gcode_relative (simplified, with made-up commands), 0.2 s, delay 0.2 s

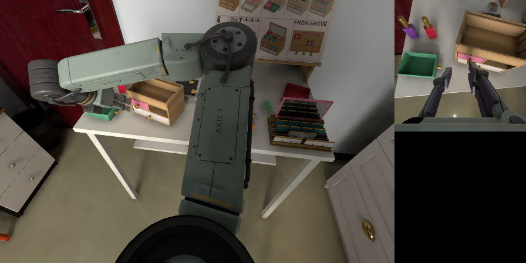R 742 166 109, 55 -28 -79, -37 -93 6, 36. Base. Camera 232 -12 543, 63 -10 -77, -16 -99 0

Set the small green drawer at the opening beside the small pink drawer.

G91 G1 X3.8 Y7.5 Z2.5 A0.3 B2.5 C7.0 S20.0
